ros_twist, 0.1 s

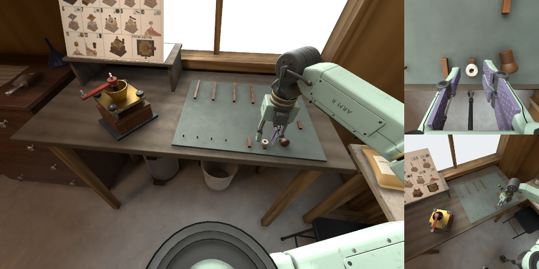R 636 -150 49, 0 0 -100, 0 -100 0, 38. Base. Camera 234 10 486, 66 9 -75, 13 -99 0

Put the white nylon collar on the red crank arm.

twist: {linear: {x: 0.001, y: -0.002, z: -0.042}, angular: {x: 0.00, y: 0.00, z: 0.00}}
gripper: {position: 0.038}
cmd_vel: {linear: {x: 0.000, y: 0.000}, angular: {z: 0.00}}
